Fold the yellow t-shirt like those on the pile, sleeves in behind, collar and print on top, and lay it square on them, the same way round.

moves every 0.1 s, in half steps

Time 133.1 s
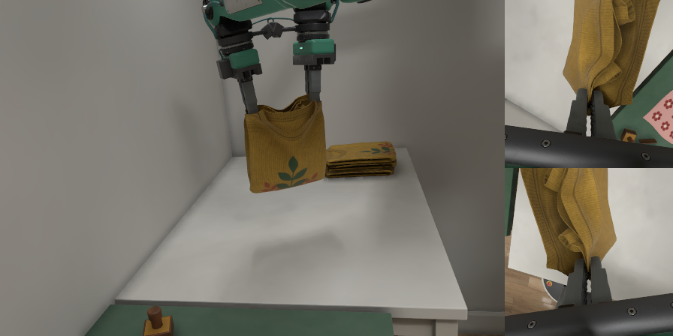C517 R526541483492599493472504596006e568473571 L496543474511599500528497404006e536481393

R516502550500470500500 L527504517500470500500e503506507
R516504550500468500500 L529504518500468500500
R516504550500468500500 L529502521500468500500
R513504551500468500500 L531504522501468498500
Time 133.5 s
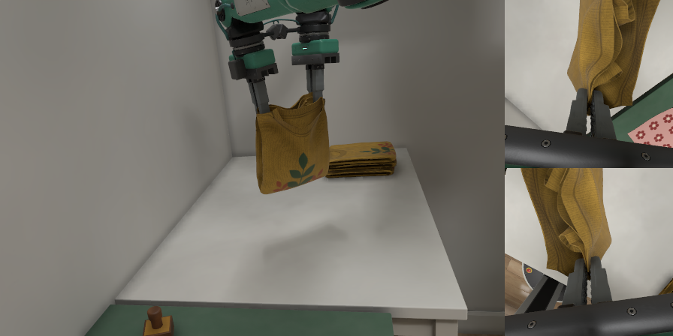C517 R529542493493599492454504589006e575471580 L500544478511599502547497412006e537483393

R512502552499468502500e527484536 L531502522501468498500
R512504552500468500500 L534504521500468500500
R511504550500468500500 L535502524500468500500
R510504549500468500500 L535502524500468500500
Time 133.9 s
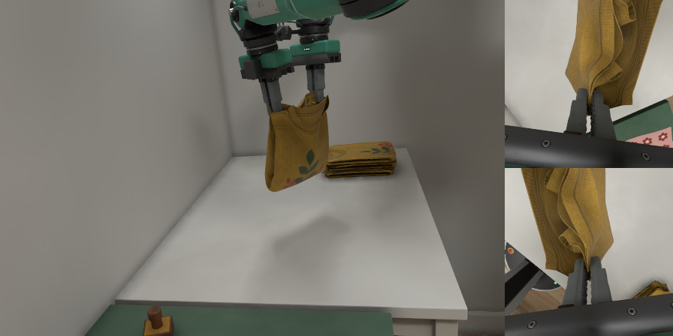C517 R531544505496599490432504573006e581468588 L508545483510599505568497427006e538486394

R509502550500468500500 L535502524500468500500
R507502549500468500500 L536504525500468500500
R508502547502468501500 L538504526501468498500
R507504545502468501500 L538504526501468498500
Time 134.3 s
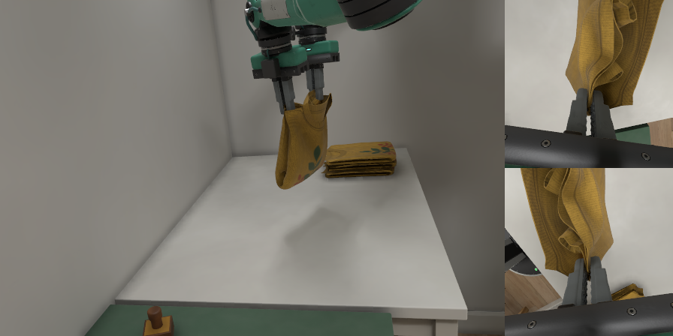C517 R532545516498599489417504556006e587466594 L515546489509599507583497445006e539489397

R507504545500468500500 L538504526500468500500
R506504544500468500500 L538502526500468500500
R507502542500468500500 L539502529500468500500
R506502539500468500500 L537504528500470500500e507510523
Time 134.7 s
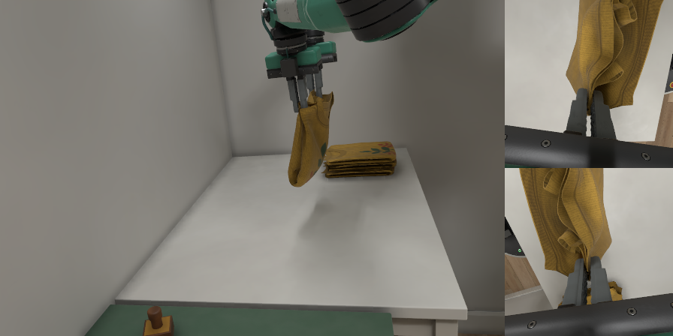C517 R533546525500599489406504535006e593465598 L522547496507599509594497466006e541493400

R504502538500470500500 L537502528500470500500e507508523
R504502535500470500500 L537502528500470500500
R503502533500472500500 L535502527501472498500
R503502533501472503500 L534502528501472498500
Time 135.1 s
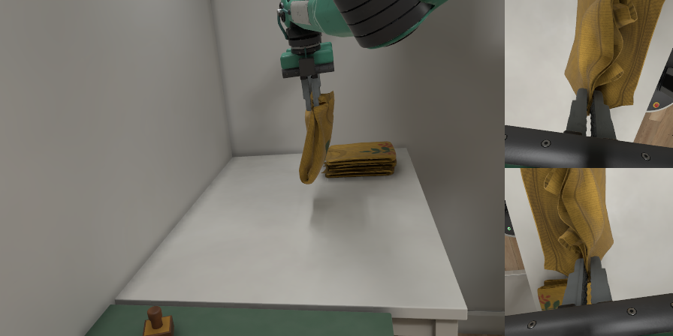C517 R534547534503599489401504514006e597464601 L530548502505599510599496487006e543495404

R504502531501472503500 L534502528500472500500
R505502529500474500500 L534502528500474500500
R505502527501476498500 L532502527500476500500
R504502524500476500500 L531502526500476500500
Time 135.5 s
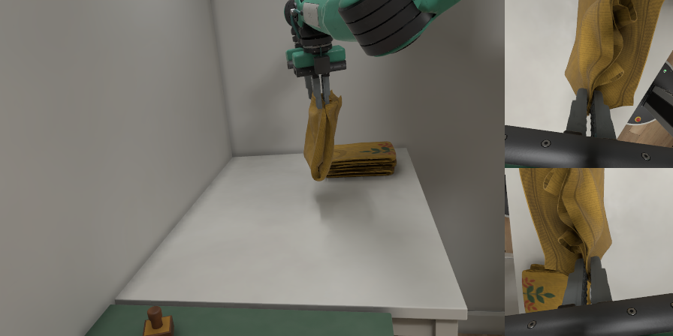C517 R534548540505599490400504494006e599463603 L536549508503599510600496506006e546498410

R503502521500478500500 L527502524500478500500
R503500521500478500500e504490505 L526502523500480500500
R504500519502480501500 L526500523500480500500
R503500518502482501500 L525500520500482500500
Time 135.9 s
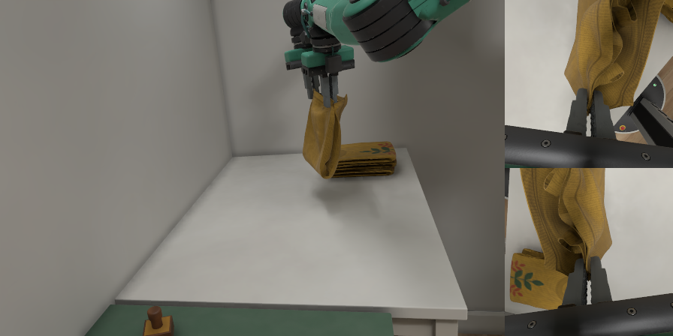C517 R535548545506599491402504478006e601462604 L542550514501599511598496522006e548501415

R502500515500484500500 L522500518502484501500
R504500512500486500500 L518502516502486501500
R504500505500492500500 L511500509500490500500
R503498499
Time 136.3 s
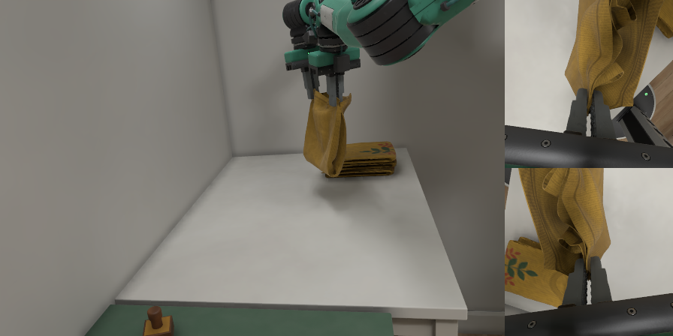C517 R535549548507599491405504469006e602462605 L545550518500599511595497531006e550502419

hold
hold
hold
hold
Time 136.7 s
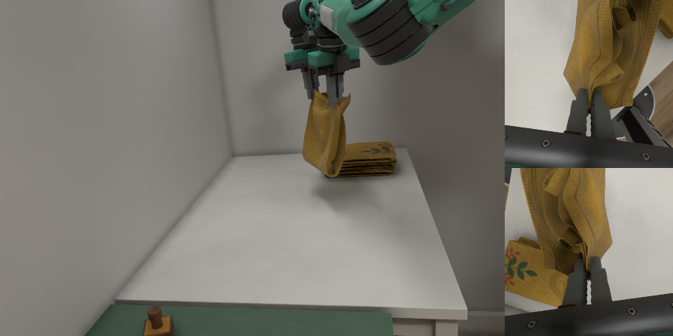C517 R535549548507599491405504469006e602462605 L545550518500599511595497532006e550502419

R501496494 L503498495
hold
hold
hold
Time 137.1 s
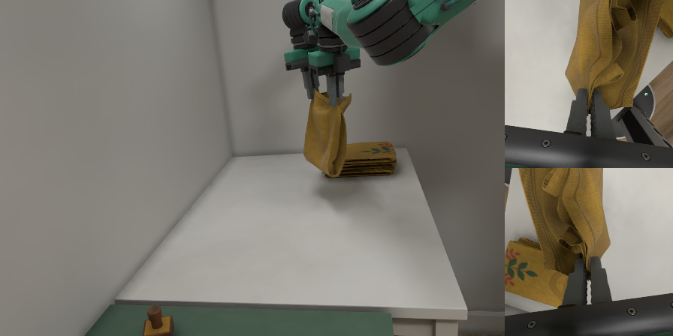C517 R535549548507599491405504469006e602462605 L545550517500599511595497532006e550503419

hold
hold
hold
hold
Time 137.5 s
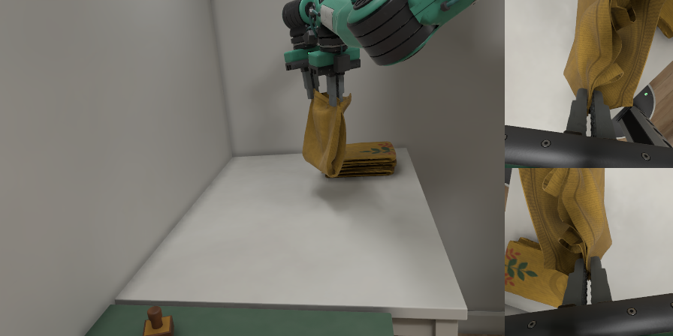C517 R535549548507599491405504469006e602462605 L545551518500599511595497532006e550503419

hold
hold
hold
Re499512497
Re508534498
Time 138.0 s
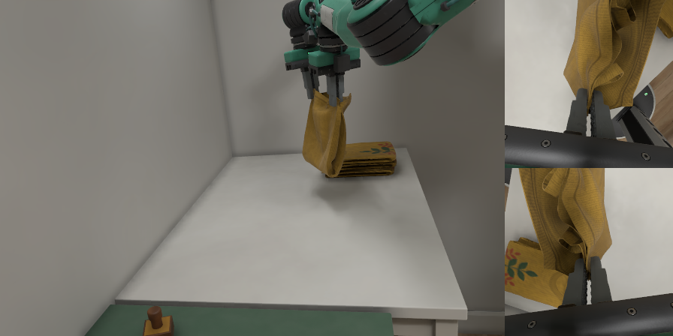C517 R535549548507599491405504469006e602463605 L545550518500599511595497532006e550502419

Re515552498
Re519562496
Re519562493
Re518562490
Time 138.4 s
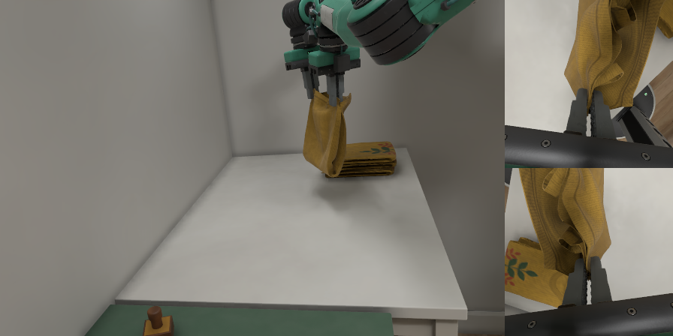C517 R535549548507599491405504469006e606474604 L545550518500599511595497532006e550502419

Re517562487
Re517560485
Re514560481
Re514562478
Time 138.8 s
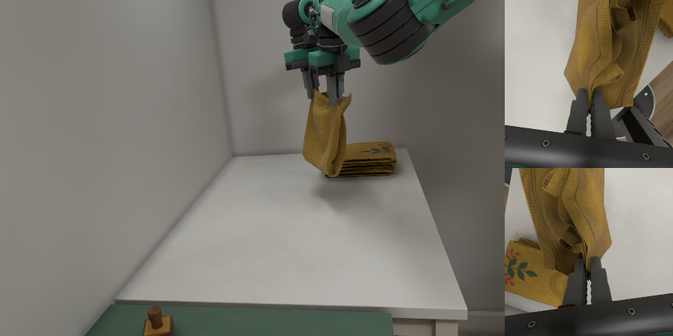C517 R535549548507599491405504469006e610486602 L545550518500599511595497532006e550502419

Re514566474
Re515568469
Re512566465
R504498498502498501500e511566460
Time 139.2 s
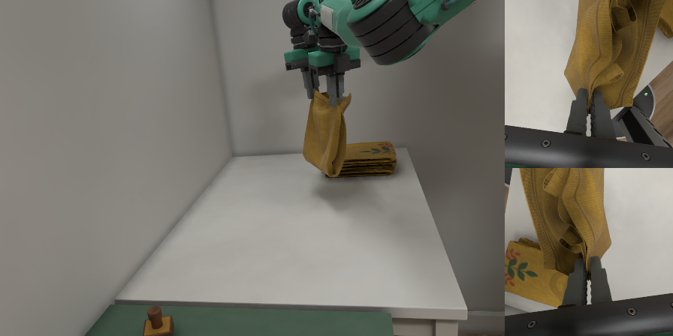C517 R535549548507599491405504469006e614500596 L545550518500599511595497532006e550502419

Re510568454
Re507566450
Re503564446
R501500498e500544458
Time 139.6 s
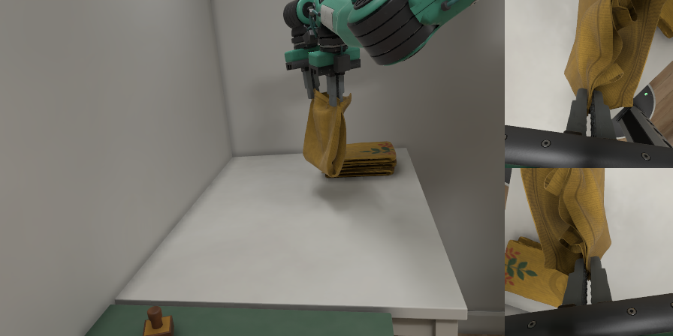C517 R535549548507599491405503468006e617514586 L545551518500599511595497532006e550502419

hold
hold
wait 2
R502496497
hold
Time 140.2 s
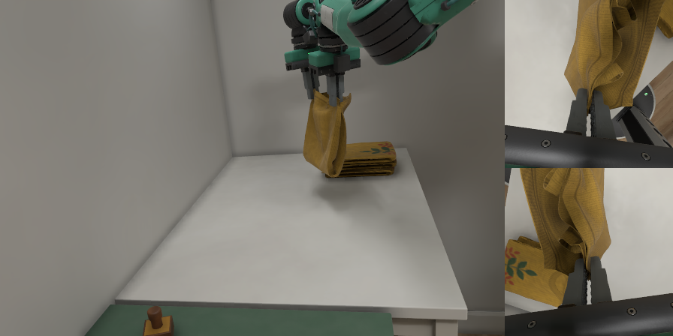C517 R535549548506599491405503468006e617516584 L545550518500599511595497532006e550502419

hold
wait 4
R512500500 L512500500
R521504504e516488520 L521504504
R531506507499500502500e524476534 L531506507
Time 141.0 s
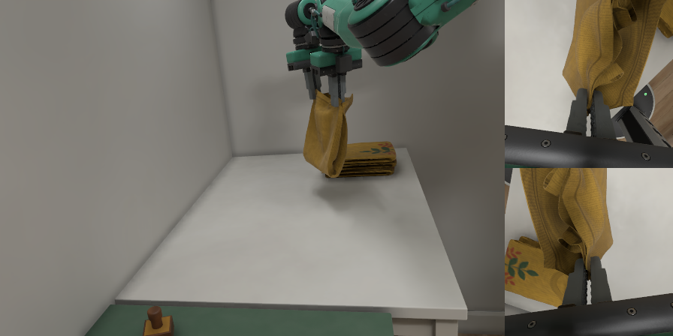C517 R537549548506599491405503468006e619515586 L547551518500599511595497532006e551503419

R537506509e528468541 L535508508501500503500
R539508510499500502500e531470538 L539508510
R539508510499500502500e535478531 L539510510499500502500
R538508507499500502500 L537510509499500502500
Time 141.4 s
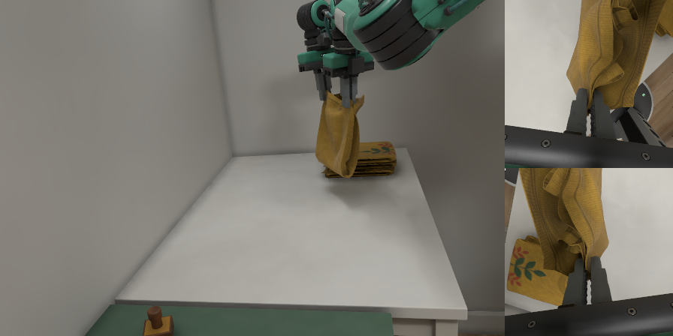C517 R544552551505599491405502468006e626509594 L554553521498599511595498532006e553505422

R536508506499500502500 L535508508
R531506507 L532506506501500503500
R526504507499500502500 L527506505
R517502503 L518502502499500502500
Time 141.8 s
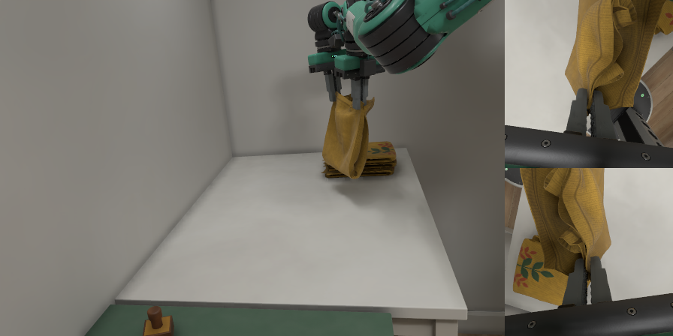C517 R551553553504599490405501468006e633507597 L560555522497599510595500532006e555507424

hold
hold
L499498497
hold
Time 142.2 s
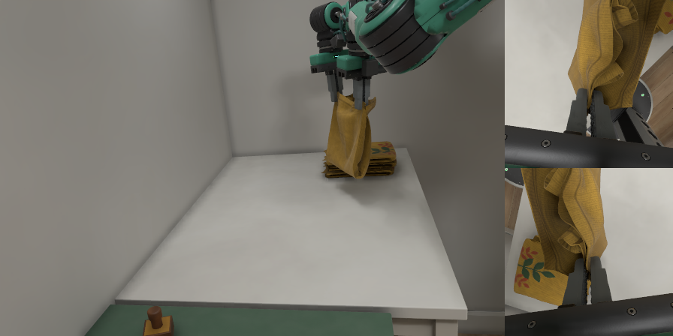C517 R551554553504599490405500468006e634507598 L561555523497599510595500532006e555507425

hold
hold
hold
hold
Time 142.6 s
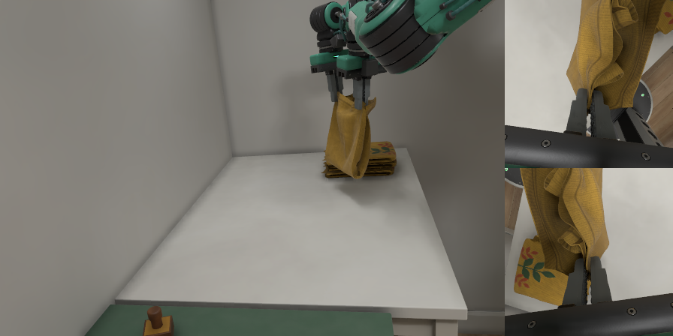C517 R551554553504599490405500468006e634507598 L561555523497599510595500532006e555507425

hold
hold
hold
hold
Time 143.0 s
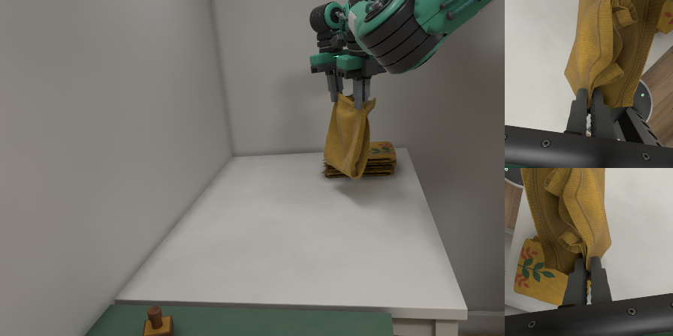C517 R551554553504599490405500468006e634507598 L561555523497599510595500532006e555507425

hold
hold
hold
hold
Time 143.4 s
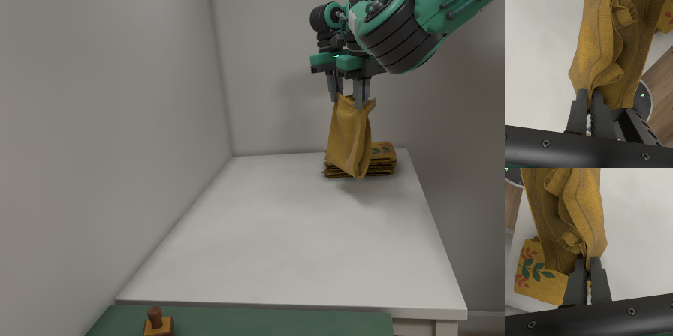C517 R551554553504599490405500468006e634507598 L561555523497599510595500532006e555507425

hold
R502498497502500501500e502520485
Re506542468
Re508554458
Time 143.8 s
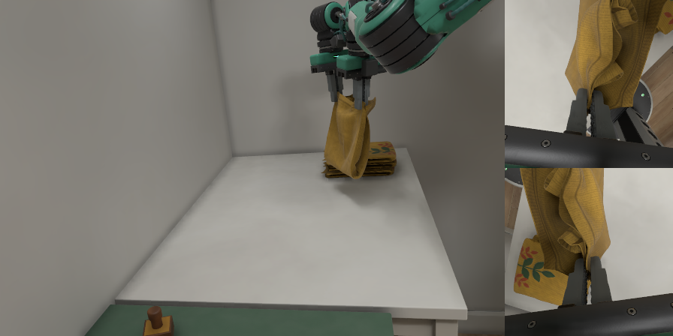C517 R551554553503599490405500468006e635511595 L561555523497599510595500532006e555507425

Re506554452
Re503542462
Le496494502
hold
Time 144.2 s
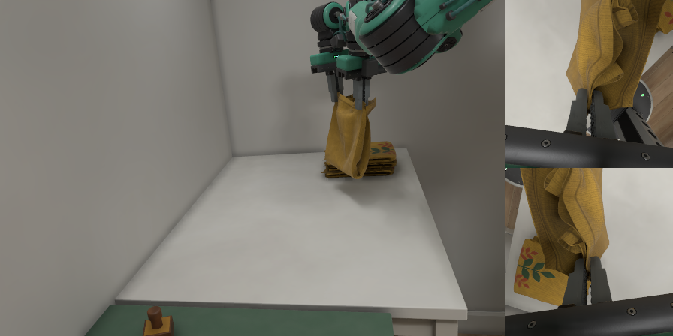C517 R551554553503599490405500468006e636519588 L561555523497599510595500532006e555507425

hold
R503498499
hold
hold
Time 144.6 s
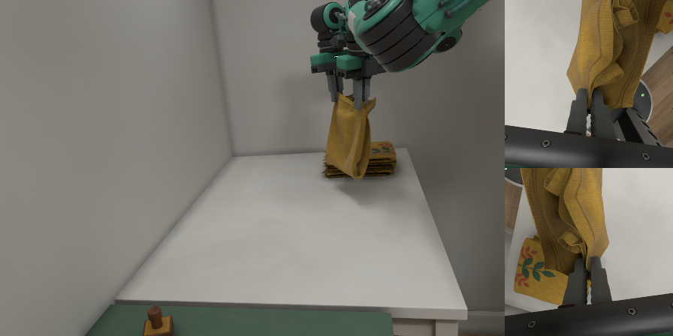C517 R551554553503599490405500468006e636519588 L561555523497599510595500532006e555506425

B500500497
B500500488
B500499473
B500498458
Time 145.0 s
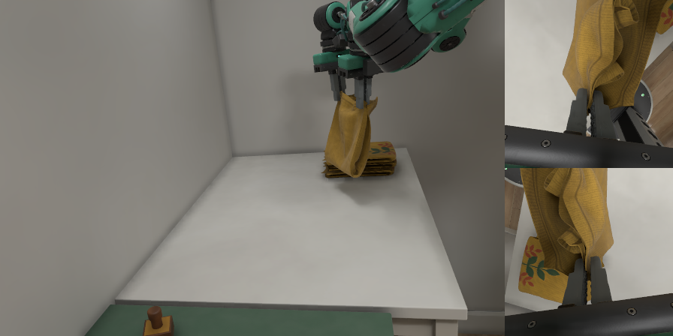C517 R555554557503599491404500472006e641519589 L563555526497599510596500528006e554506429

B500498446
B500498436
B500497429
B501497424
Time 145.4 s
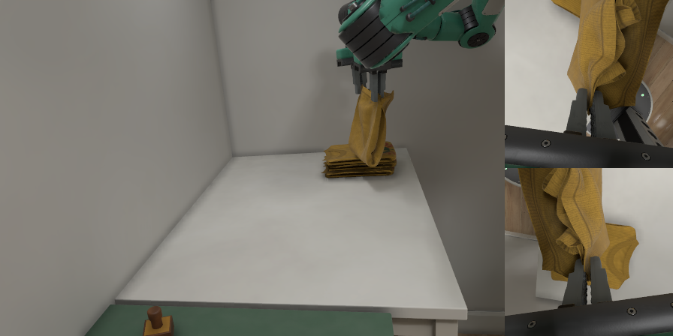C517 R575554575501599490401500489006e666519591 L578555543499599510599500511006e551506448

B501497424
B500498428
B500498436
B500498445
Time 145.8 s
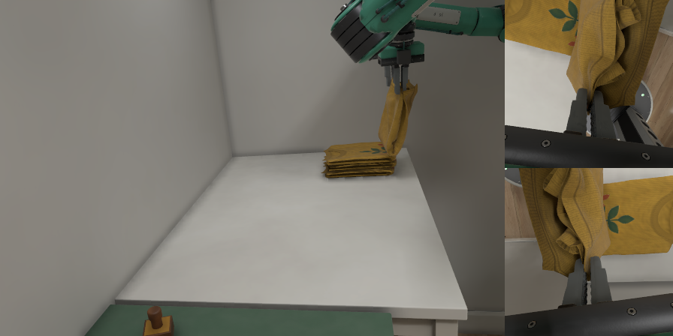C517 R602554590499599490401500510006e694519587 L599556559501599510599500490006e552506472

B500498457
B500499472
B500500487
hold
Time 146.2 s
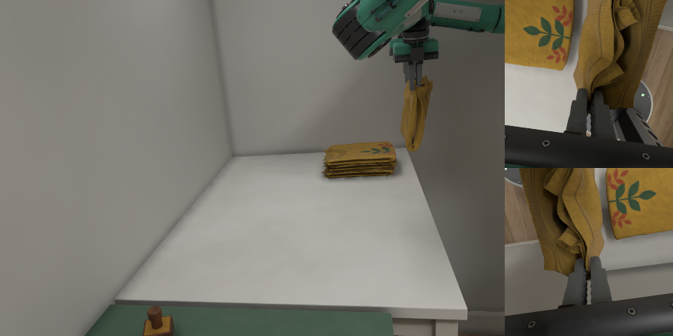C517 R615554595498599490402500519006e706519583 L609555564502599510598500481006e554506482

hold
hold
hold
hold
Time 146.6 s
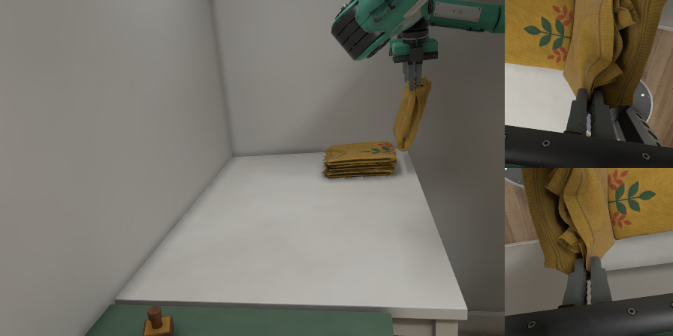C517 R615554595498599490402500519006e706519583 L608555564502599510598500481006e555506482

hold
hold
L498498496
hold
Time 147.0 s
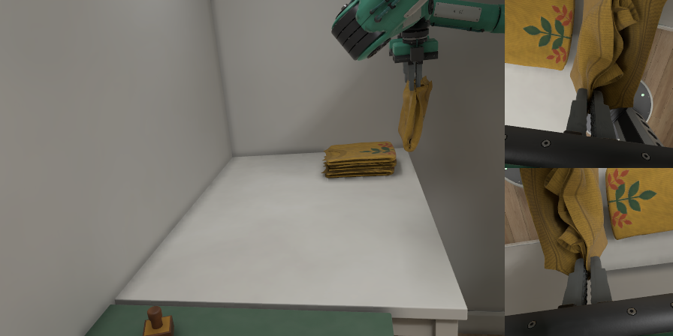C517 R615554595498599490402500519006e706519583 L608555564502599510598500481006e555506481

hold
hold
hold
hold
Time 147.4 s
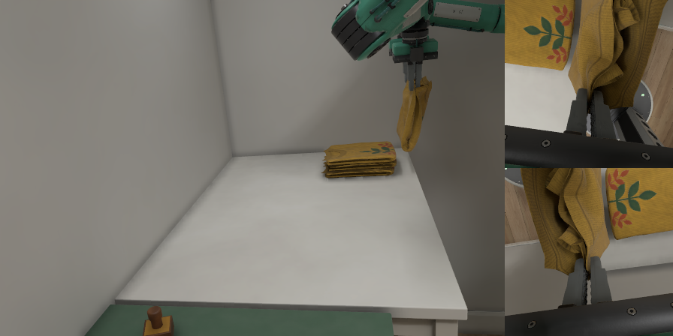C517 R615554595498599490402500519006e706519583 L608555564502599510598500481006e554506481

hold
hold
hold
hold
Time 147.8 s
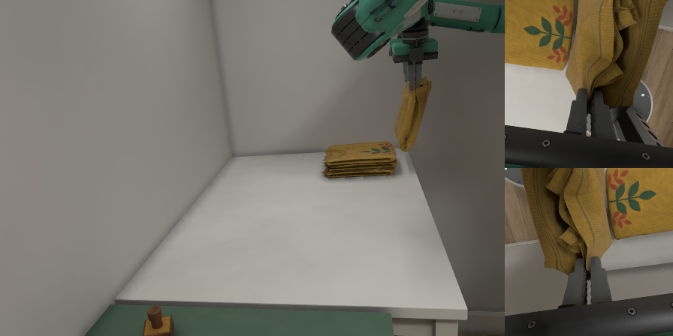C517 R615554595498599490402500519006e706519583 L608555564502599510598500481006e554506481

hold
R505514496500498500500e509490508 L509514496500498500500
R509530494500496500500e518480513 L518528494500496500500
R510536495e519486507 L518536494
